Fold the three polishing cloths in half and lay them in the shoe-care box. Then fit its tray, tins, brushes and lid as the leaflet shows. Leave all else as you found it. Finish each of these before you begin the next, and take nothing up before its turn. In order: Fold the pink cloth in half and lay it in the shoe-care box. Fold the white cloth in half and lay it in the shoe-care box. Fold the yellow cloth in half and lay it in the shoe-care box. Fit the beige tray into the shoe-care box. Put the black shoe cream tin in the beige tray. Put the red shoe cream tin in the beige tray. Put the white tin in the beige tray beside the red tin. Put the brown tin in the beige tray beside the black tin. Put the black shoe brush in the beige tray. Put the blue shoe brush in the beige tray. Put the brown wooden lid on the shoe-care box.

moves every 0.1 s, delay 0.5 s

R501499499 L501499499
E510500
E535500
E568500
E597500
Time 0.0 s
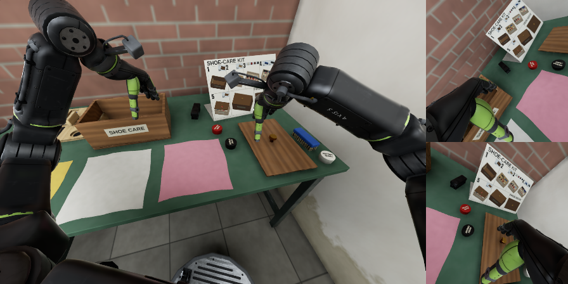C544 R535569343499600500520500598096t515488623i521606624m504606625r487607622l472604602e596549291 L449556350500600500480500402096t515512623i521394624m504394625r487393622l472396602e395562305 E511543

E612500
E608500
E585500
E551500
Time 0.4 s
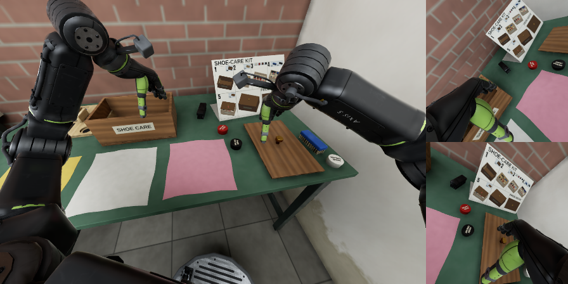C544 R544569340499600500528500596096t515488623i521606624m504606625r487607622l472604602e600549284 L458556354501600500472500404096t515512623i521394624m504394625r487393622l472396602e401562313 E516543

hold
hold
hold
hold
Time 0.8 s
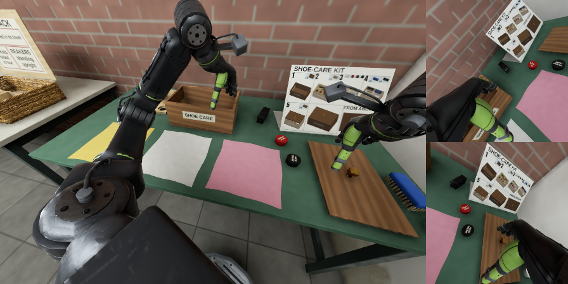C544 R587569309499600500567500574096t515488623i521606624m504606625r487607622l472604602e614549234 L516556359500600500433500426096t515512623i521394624m504394625r487393622l472396602e447562348 E541543

hold
hold
R500498498 L500497498
R500493499e500494500 L500492498e500494500
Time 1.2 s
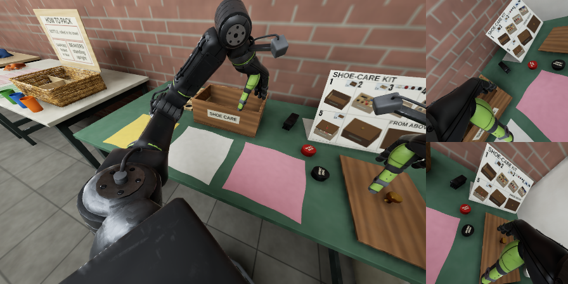C544 R596569298499600500576500566096t515488623i521606624m504606625r487607622l472604602e613549220 L532556356500600500424500435096t515512623i521394624m504394625r487393622l472396602e462562353 E549543

R500485499e500486500 L500485499e499486500
R499478499e500480501 L499478499e500480500
R499474498e500477501 L499473498e502477500
R500471498e500475501 L500471498e503475500
R500474499e500476500 L500474499e501476500
R500476499e500477500 L500477499e500477500
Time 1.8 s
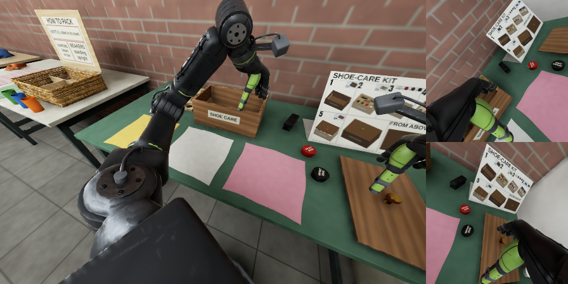C544 R596569298499600500576500565096t515488623i521606624m504606625r487607622l472604602e613550220 L532556356500600500424500435096t515512623i521394624m504394625r487393622l472396602e462562353 E549543

R500480499e500480500 L500480499e499480500
R500486498e501485499 L500485498e497484500
R500494498e501494499
Re500497500
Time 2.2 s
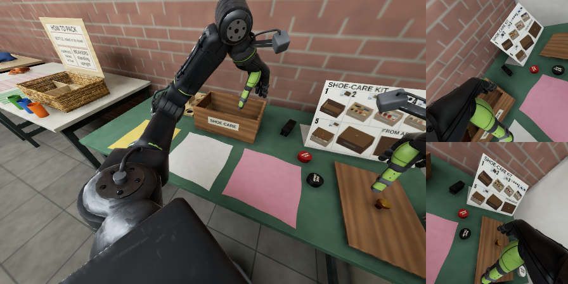C544 R596568298499600500576500565096t515488623i521606624m504606625r487607622l472604602e613550220 L532554356501600500424500435096t515512623i521394624m504394625r487393622l472396602e463562353 E549543

hold
hold
hold
B500500502
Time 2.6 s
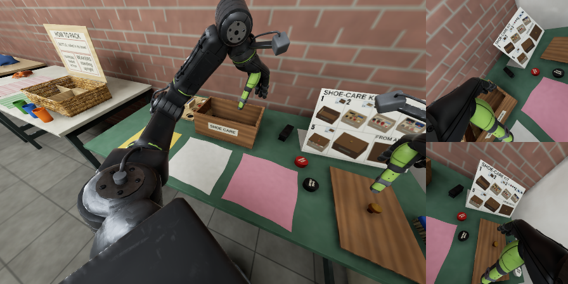C544 R596569298500600500576500565096t515488623i521606624m504606625r487607622l472604602e613550220 L532555356500600500424500435096t515512623i521394624m504394625r487393622l472396602e462562353 E549543

B501498511
B503496526
B505494541
B506493554
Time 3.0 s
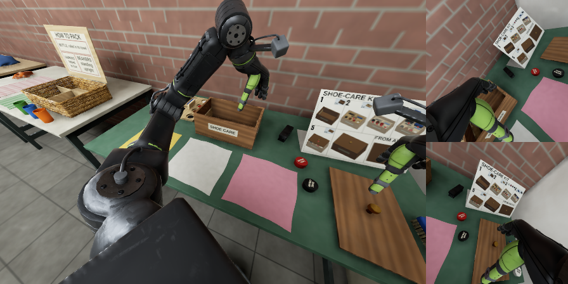C544 R596569298499600500576500565096t515488623i521606624m504606625r487607622l472604602e613549219 L532556356500600500424500435096t515512623i521394624m504394625r487393622l472396602e462562353 E549543

L500499499 B508491564
B508490569
B508490570
B508491568
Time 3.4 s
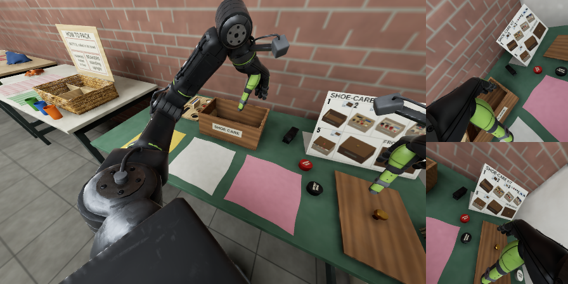C544 R596569298500600500576500565096t515488623i521606624m504606625r487607622l472604602e613549218 L532556356500600500424500435096t515512623i521394624m504394625r487393622l472396602e463561354 E549543

B508492561
B506493550
B504495537
B502497521
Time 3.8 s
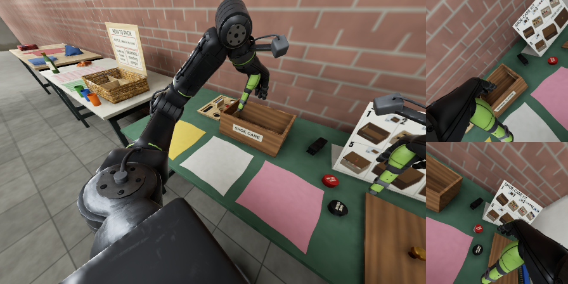C544 R596569298499600500576500565096t515488623i521606624m504606625r487607622l472604602e612549216 L532556356500600500424500435096t515512623i521394624m504394625r487393622l472396602e464561354 E549543

hold
hold
hold
R500499499
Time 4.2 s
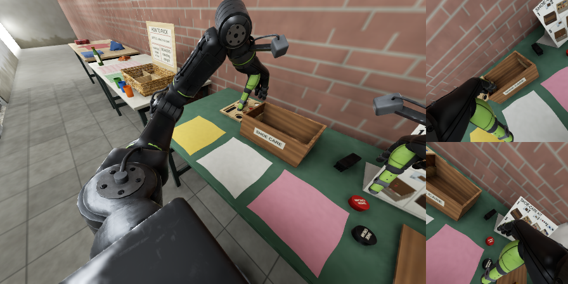C544 R596569298499600500576500565096t515488623i521606624m504606625r487607622l472604602e612549218 L532556356501600500424500435096t515512623i521394624m504394625r487393622l472396602e463562354 E549543

hold
hold
hold
E494500
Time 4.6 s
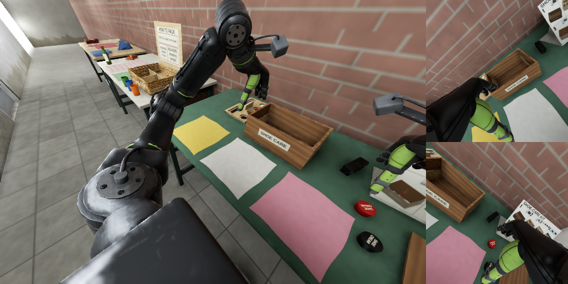C544 R596569298500600500576500565096t515488623i521606624m504606625r487607622l472604602e613549220 L532556356501600500424500435096t515512623i521394624m504394625r487393622l472396602e461562353 E549543

E472503
E440507
E407510
E382513
E371514
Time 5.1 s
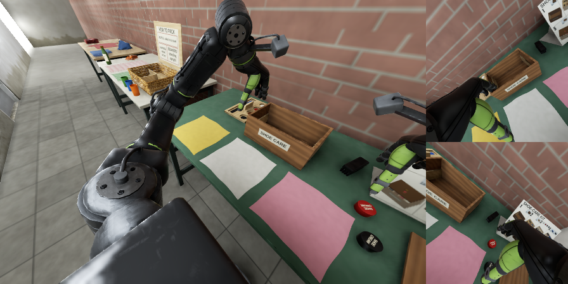C544 R596569298499600500576500566096t515488623i521606624m504606625r487607622l472604602e613549220 L532556356500600500424500434096t515512623i521394624m504394625r487393622l472396602e461561353 E549543

E377514
E398511
E433508
hold
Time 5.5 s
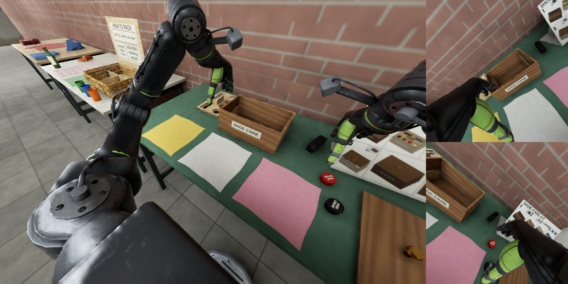C545 R575569321499600500556500583096t515488623i521606624m504606625r487607622l472604602e612549250 L498555361501600500444500417096t515512623i521394624m504394625r487393622l472396602e431561339 E534545

hold
hold
hold
hold
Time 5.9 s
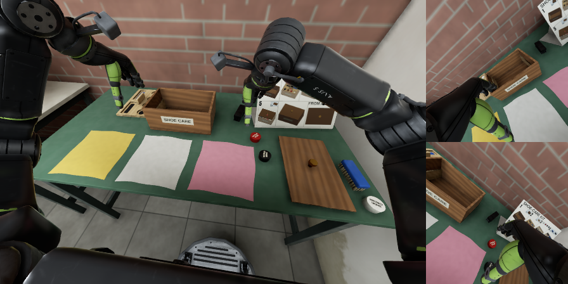C548 R522568347499600500509500600096t515488623i521606624m504606625r487607622l472604602e588548303 L435554344500600500491500400096t515512623i521394624m504394625r487393622l472396602e387560293 E505548

hold
R502504497500500501500t500501501i500498501m500498500r500498500l500499501 L508505499500501499500t500499501i500502501m500502500r500502500l500501501e499499498
R503509494t500506502i500497501r500495500l500496502e509502497 L517513498t500494502i500503501r500506500l500504502e496499495
R505515492501499502500t500504501i500496501m500496500l500497502 L525520498501502498500t500496501i500504501m500505500r500505500l500503502e494496492
R506518490501499503500t500513502i500496501r500495500l500496502 L531525497501503497500t500487502i500504501m500503500r500505500l500504502e495496493
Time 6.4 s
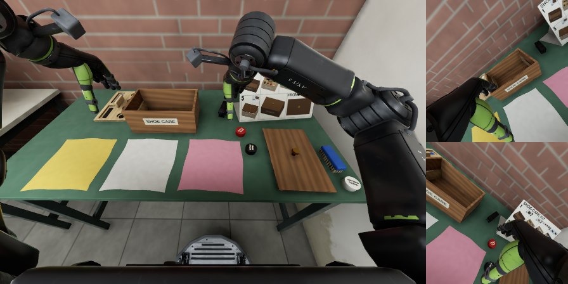C549 R513567348500600500501500600096t515488623i521606624m504606625r487607622l472604602e583547310 L426554339500600500499500400096t515512623i521394624m504394625r487393622l472396602e382560284 E500549

R506520489500499504500t500525503i500490503m500494501 L533527497501503497500t500475503i500510503m500506501r500503500e500503499
R505520490500500504500t500503500i500495500m500495500r500495500 L533528497501503497500t500497500i500505500m500505500r500505500e504510504
R505520490501500503500t500497498m500495500r500495500 L533528498500503496500t500503498r500505500
R505520490501499503500i500496499m500496500r500495500l500496502 L533528498500503496500i500504499m500504500r500505500l500504502
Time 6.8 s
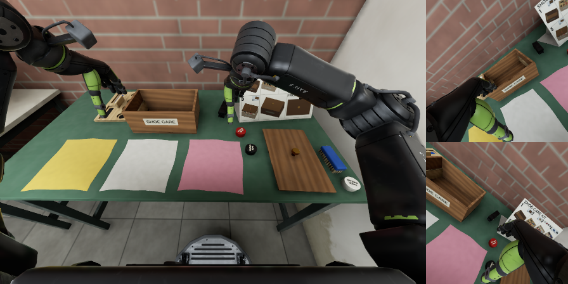C549 R513571347499600500501500600096t515491624i521603625m504604625r488603622l472602604e584548309 L431559339502600500498500400096t515509624i521397625m504396625r488397622l472398604e381560283 E500549

R506519490500499503500t500499499i500499499m500495500r500495500l500495502 L533528497501503497500t500501499i500501499m500505500r500505500l500505502
R506520490500499503500t500504500i500492500m500490500r500495500l501494503 L533528497501503497500t500496500i500508500m500510500r500505500l501506503
R505520489501499503500t500506500i500497499m500496499r500495500l501494502 L533528497501503497500t500494500i500503500m500505500r500505500l501506502
R505520489501500504500i500496500m500495500r500495500l500492502 L532528497500503497500i500504500m500505500r500505500l500508502
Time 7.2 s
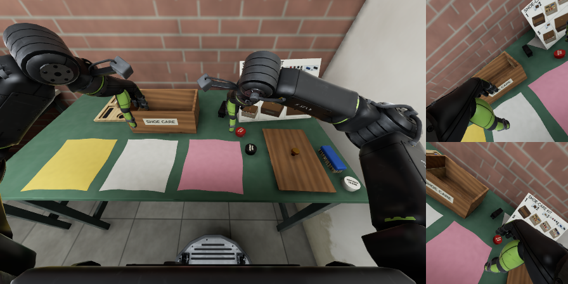C549 R515580343493600501500499600076t515505626i521594627m504598626r488598622l472599605e590554307 L445571338506600501494501400076t515495626i521406627m504402626r488403622l472401605e381561282 E500549

R505520490500500504500t500504500i500496500m500495500r500495500 L532528498500503497500t500496500i500503500m500505500r500505500
R505520490500499503500t500505500i500495500r500495500l500494500 L532528498501502497500t500495500i500509500r500505500l500506500
R504521490501499503500i500495500m500495500r500495500l500496500 L531529497501502497500i500504500m500505500r500505500l500504500
R503524491t500504500i500495500m500495500r500495500l500496500 L528531497501502497500t500496500i500503500m500505500r500505500l500504500
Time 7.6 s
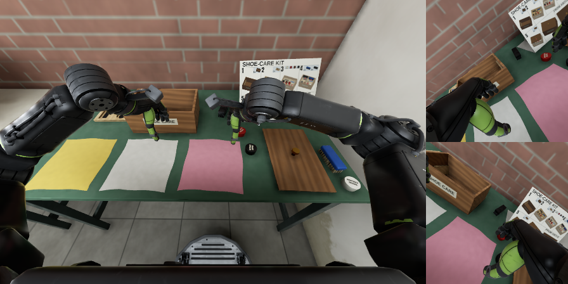C549 R517588339489599501498498600072t515503624i521590626m504590626r488591622l472593608e595560304 L459583337511599501489502401072t515497624i521410626m504410625r488409621l472407608e385568286 E500549

R500530494500500502500t500504500i500495500m500495500r500495500 L520535498501502498500t500496500i500504500m500505500r500505500
R497535497t500504500i500495500m500495500r500495500l500497500 L513538499t500496500m500505500r500505500l500503500
R496536498t500504500i500496500m500496500 L507537499t500496500i500505500m500504500
R495533498t500504500i500497500m500497500r500497500l500498500 L505534499t500496500r500503500l500502500e502513493
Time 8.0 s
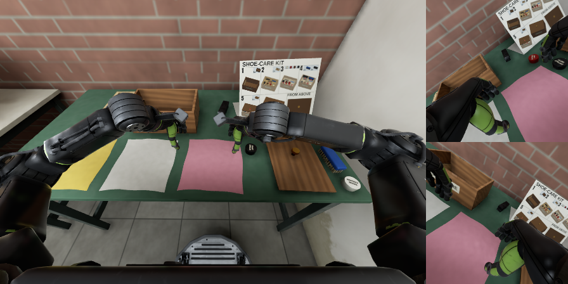C549 R518598335484599502498497600061t515509624i521584625m504585625r488585622l473584609e600566299 L473596336515599501485503401060t515491624i521417626m504415626r488415621l472416609e392576291 E500549

R496525499t500509499i500495499m500497499 L503526499t500492499i500505499m500503499
R498517499t501517498i500491499m500495499 L502517499500500500500t501484498i500509499m500505499r500501500
R499508499t500503500i500498500m500499500 L501508498t499500500i500500499m499500500
Rt500495501i500503501m500501501 Lt499505501i500497501m500498501
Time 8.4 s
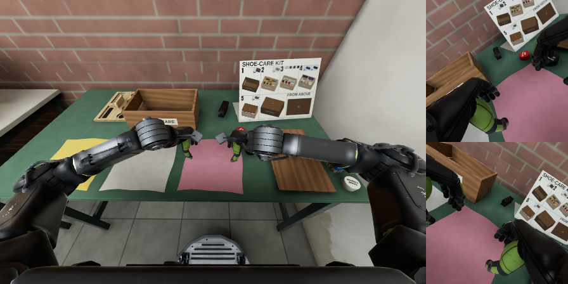C549 R518612333482598502497497600050t515513624i521579625m504579625r488579622l472580609e602574295 L481611336518598501483504402050t515487624i521421626m504421626r488421622l472420609e396586290 E500549

Rt499491501 Lt499508501i500495500
Ri500503500 Li500498500m500499500
Rm500501500
hold
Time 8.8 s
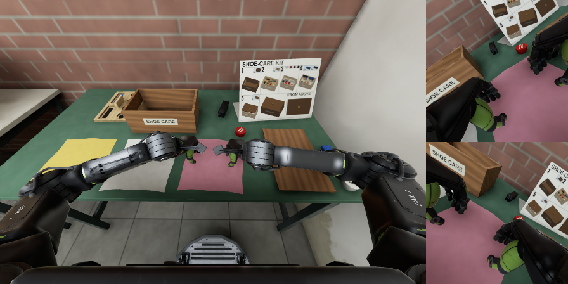C549 R517622333482598502497497600032t516526623i521571625m504574625r488577622l472579609e601580294 L482621336518598500483504401033t516475623i521429625m504426625r488423622l472421609e397590288 E500549

R500498499 L500498499
L500497499
R500498499
hold
hold
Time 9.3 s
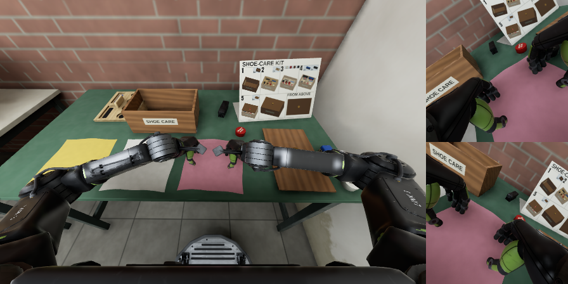C549 R517622333482598502498497600043t515518624i521576625m504576626r488577622l472579609e601580294 L482622336518598501483504401044t515483624i521424625m504424625r488423622l472421609e397591287 E500549

hold
R500501499 L500501499
R500503499 L499503499
R500505500 L499506500
R500506500 L499507500
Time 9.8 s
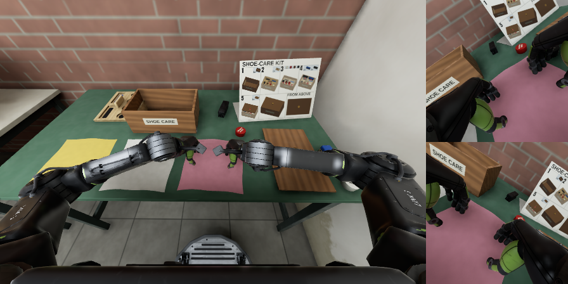C549 R516621333482598503498497600044t515518624i521576625m504577626r488577622l472579609e601580294 L482621336518598501483504401044t515483624i521424625m504424625r488423622l472421609e397590287 E500549

R501507500 L499507499
R500507499 L499507499
R500506499 L500507500
R500506500 L500507500
R501504500 L500505499
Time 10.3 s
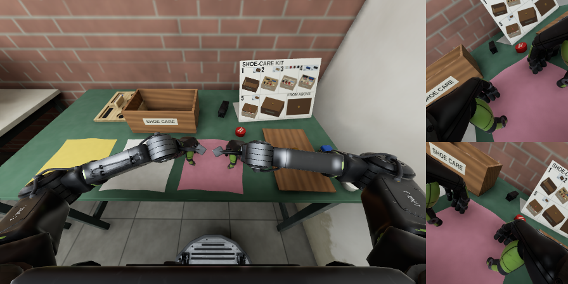C549 R516623333482598502498497600044t515518624i521576625m504577626r488577622l472579609e601580293 L482623336518598501483504402044t515483624i521424625m504424625r488423622l472421609e397591287 E500549

R500503499 L499503499
R500501499
hold
hold
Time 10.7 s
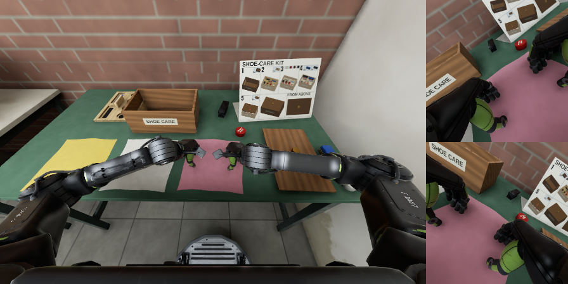C549 R517626334482598502497497600044t515518624i521576625m504577626r488577622l472579609e601582293 L482626336518598501483504401044t515483624i521424625m504424625r488423622l472421609e397592286 E500549

R500501499 L500501500
R500502499 L500503499
R500502499 L500503499
hold
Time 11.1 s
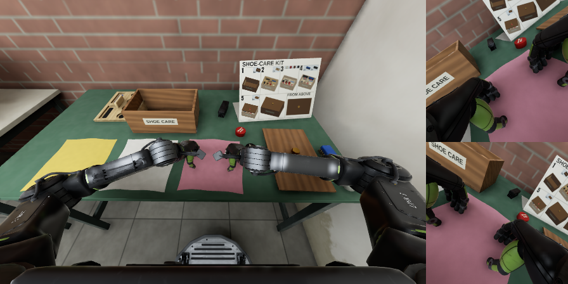C549 R517628334482598502497497600044t515518624i521576625m504577626r488577622l472579609e601583292 L481628336518598501483504401044t515483624i521424625m504424625r488423622l472421609e396593285 E500549

hold
R500501499500500500500 L500502499502500500500
R500501499501500500500t500501500r500495500l500495500 L500502499503500500500r500503500l500503500
Rt501509499i500496500m500498500r500494500l500494500 Lt501489499i500505500m500503500r500505500l500506500
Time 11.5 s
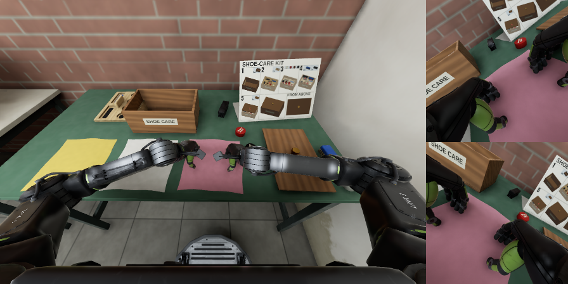C549 R517628334482598503498497600044t515518624i521576625m504577625r488577622l472579609e601583292 L481628336518598501483504402044t515483624i521424625m504423625r488423622l472421609e397593285 E500549

Rt501519497i500491499m500495499 L500503499501499500500t502479496i500510499m500505499r500505500l500505500
Rt503532491i500484497m500491498 L500503499t503468491i500515497m500508498
Rt504535486i499480495m500487497r500497500l500497500 L500502500502500500500t503465489i499516496m501510498r500504500l500503500
R500500498501500500500t502523491m500488498r500495500l500495500 Lt502482494m500509498r500505500l500505500
Rt498479508i500508503m500499502r500498500l500498500 L500500498t500498501i500504500m500506500r500506500l500507500
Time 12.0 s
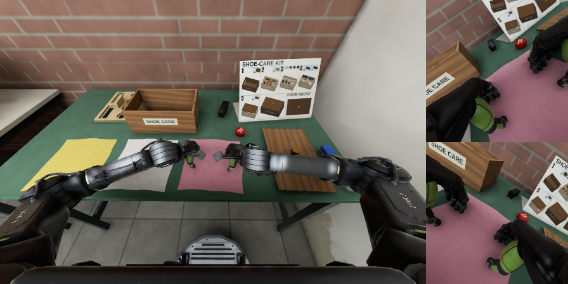C549 R517628334482598504498496600044t515517624i521576625m504576625r488576622l472578609e601583292 L482628337518598502483506402045t515484624i521424625m504423625r488424622l472422609e396593285 E500549

R500500498r500498500 Lt498524509i501492503m500498502r500501500l500501500
Rt498482507i501506502m500503502r500494500l500496500 Lt498520508m500495503r500504500l501502500
Rt499493502i501500501m500501501r500496500l500498500 L500500498501499499500t498516505i500495502m500498501r500502500l501500500
R500500499501500501500t499499501i500496500m500498501r500496500l500496500 Lt499505502i500502501m500502501r500505500l500503500
